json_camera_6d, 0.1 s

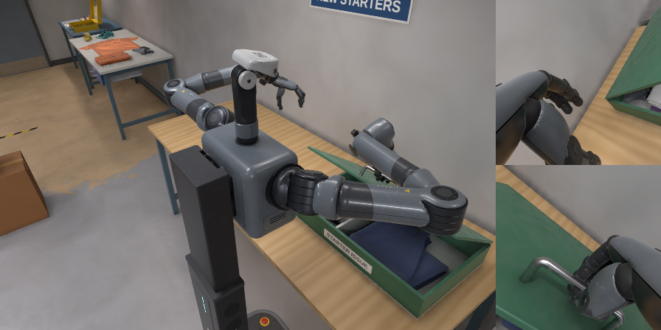R 461 42 1211, -9 88 47, 83 -19 52, 0, tips 17 43 121, 24 53 123, 6 51 123, -13 55 120. L 184 -259 1494, 18 81 55, -98 16 9, 69, tips 16 -4 124, 27 -90 124, 6 -90 124, -16 -90 121. Base. Camera 1076, -6 -83 -56
{"right": {"position": [0.461, 0.042, 1.211], "rotation": [-0.544, -0.442, 0.713, 0.834, -0.194, 0.516], "gripper": 0.000, "thumb": [0.017, 0.043, 0.121], "index": [0.024, 0.053, 0.123], "middle": [0.006, 0.051, 0.123], "ring": [-0.013, 0.055, 0.120]}, "left": {"position": [0.184, -0.259, 1.494], "rotation": [0.014, 0.560, -0.828, -0.983, 0.161, 0.092], "gripper": 0.069, "thumb": [0.016, -0.004, 0.124], "index": [0.027, -0.090, 0.124], "middle": [0.006, -0.090, 0.124], "ring": [-0.016, -0.090, 0.121]}, "base": [0.000, 0.000, 0.000]}

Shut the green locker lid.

{"right": {"position": [0.450, 0.060, 1.214], "rotation": [-0.544, -0.446, 0.710, 0.835, -0.209, 0.509], "gripper": 0.000, "thumb": [0.020, 0.059, 0.114], "index": [0.023, 0.040, 0.117], "middle": [0.006, 0.048, 0.121], "ring": [-0.013, 0.052, 0.119]}, "left": {"position": [0.176, -0.258, 1.508], "rotation": [-0.011, 0.566, -0.825, -0.986, 0.131, 0.103], "gripper": 0.071, "thumb": [0.016, -0.002, 0.124], "index": [0.027, -0.091, 0.124], "middle": [0.006, -0.091, 0.124], "ring": [-0.016, -0.091, 0.121]}, "base": [0.000, 0.000, 0.000]}
